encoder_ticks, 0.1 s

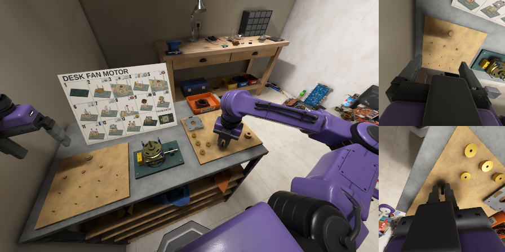R joints 121 82 72 133 -38 -119 -40, 365 -289 38, 0 0 -100, 75 66 0, 18. L joints 170 13 6 97 12 -89 34, 478 269 178, 0 0 -100, 0 -100 0, 94. Torso joints 610. Base. Head -23 46. Camera 124 -32 477, 64 -27 -72, -39 -92 0
3421,2981,2871,3562,1614,697,1594,18,3977,2193,2119,3150,2183,1041,2433,94,610,0,0,2048,1787,2570

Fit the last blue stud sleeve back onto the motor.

3421,2981,2871,3562,1614,697,1594,0,3977,2193,2119,3150,2183,1041,2433,94,610,0,0,2048,1787,2570
